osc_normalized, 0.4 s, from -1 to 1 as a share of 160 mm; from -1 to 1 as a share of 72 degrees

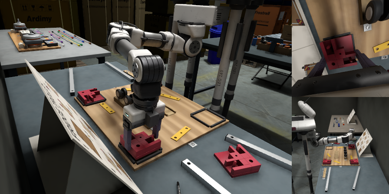R 763 154 42, -1 -4 -100, -97 26 -1, 89. Base. Camera 1132 445 420, -71 -55 -45, -63 78 5

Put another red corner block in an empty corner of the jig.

[0.000, 0.001, -0.075, 0.000, 0.000, 0.000, -0.44, 0.000, 0.000, 0.000]
